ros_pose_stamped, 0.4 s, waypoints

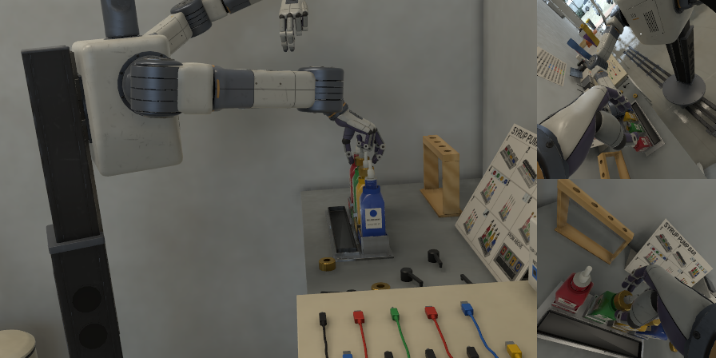R 637 52 190, 0 -1 -100, 89 -46 1, 45, tips 14 17 124, 24 78 126, 6 76 125, -10 41 58, -22 40 52. L 531 239 493, 0 0 -100, 50 87 0, 50, tips 15 -14 124, 24 -79 125, 6 -79 125, -10 -40 66, -22 -39 59. Base. Camera -142 -1372 587, 32 91 -26, 93 -36 -9
right_pose: {position: {x: 0.6373, y: 0.0516, z: 0.1903}, orientation: {x: 0.855, y: 0.518, z: -0.002, w: 0.004}}
right_gripper: {position: 0.0452}
right_thumb: {thumb_x: 0.0144, thumb_y: 0.0166, thumb_z: 0.1243}
right_index: {index_x: 0.0240, index_y: 0.0775, index_z: 0.1257}
right_middle: {middle_x: 0.0062, middle_y: 0.0761, middle_z: 0.1249}
right_ring: {ring_x: -0.0096, ring_y: 0.0413, ring_z: 0.0580}
right_little: {little_x: -0.0218, little_y: 0.0402, little_z: 0.0522}
left_pose: {position: {x: 0.5311, y: 0.2393, z: 0.4926}, orientation: {x: 0.257, y: 0.966, z: 0.001, w: 0.000}}
left_gripper: {position: 0.0497}
left_thumb: {thumb_x: 0.0146, thumb_y: -0.0143, thumb_z: 0.1244}
left_index: {index_x: 0.0240, index_y: -0.0788, index_z: 0.1254}
left_middle: {middle_x: 0.0060, middle_y: -0.0792, middle_z: 0.1253}
left_ring: {ring_x: -0.0102, ring_y: -0.0401, ring_z: 0.0661}
left_little: {little_x: -0.0217, little_y: -0.0395, little_z: 0.0592}
base: {forward: 0.0000, left: 0.0000, turn_left: 0.000}

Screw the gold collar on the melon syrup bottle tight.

right_pose: {position: {x: 0.6363, y: 0.0523, z: 0.1914}, orientation: {x: 0.579, y: 0.815, z: -0.002, w: 0.000}}
right_gripper: {position: 0.0466}
right_thumb: {thumb_x: 0.0146, thumb_y: 0.0166, thumb_z: 0.1243}
right_index: {index_x: 0.0240, index_y: 0.0777, index_z: 0.1257}
right_middle: {middle_x: 0.0061, middle_y: 0.0778, middle_z: 0.1248}
right_ring: {ring_x: -0.0097, ring_y: 0.0399, ring_z: 0.0658}
right_little: {little_x: -0.0209, little_y: 0.0393, little_z: 0.0574}
left_pose: {position: {x: 0.5308, y: 0.2397, z: 0.4927}, orientation: {x: 0.257, y: 0.966, z: 0.001, w: 0.000}}
left_gripper: {position: 0.0499}
left_thumb: {thumb_x: 0.0148, thumb_y: -0.0144, thumb_z: 0.1245}
left_index: {index_x: 0.0239, index_y: -0.0788, index_z: 0.1254}
left_middle: {middle_x: 0.0055, middle_y: -0.0800, middle_z: 0.1248}
left_ring: {ring_x: -0.0103, ring_y: -0.0402, ring_z: 0.0663}
left_little: {little_x: -0.0215, little_y: -0.0395, little_z: 0.0592}
base: {forward: 0.0001, left: 0.0001, turn_left: 0.000}
